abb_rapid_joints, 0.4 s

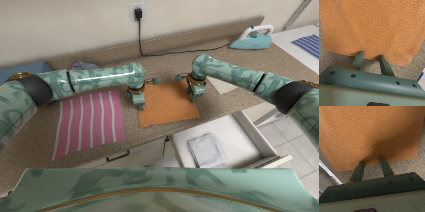R joints 65 28 -81 77 96 -95 -23, 503 -166 918, 0 1 -100, 98 18 0, 45. L joints 70 23 -92 86 96 -92 14, 454 94 919, 1 0 -100, -98 -18 -1, 45. Torso joints 439. Base. Head 0 58. Camera 105 0 1461, 53 0 -85, 0 -100 0
T_ROB_R: MoveAbsJ [65.2,28.0,-81.3,76.8,96.1,-95.3,-22.7], vmax, fine, tool0;
T_ROB_R: g_MoveTo 44.7;
T_ROB_L: MoveAbsJ [69.8,23.3,-92.4,86.5,95.8,-92.3,13.7], vmax, fine, tool0;
T_ROB_L: g_MoveTo 44.7;
Set_torso [438.7];
Set_base [0.0,0.0,0.0];
Set_head [0.0,58.1];

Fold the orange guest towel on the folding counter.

T_ROB_R: MoveAbsJ [64.9,27.7,-81.3,76.2,95.5,-94.8,-23.1], vmax, fine, tool0;
T_ROB_L: MoveAbsJ [69.3,23.1,-92.4,86.0,95.2,-91.8,13.3], vmax, fine, tool0;
Set_base [0.0,0.1,0.0];
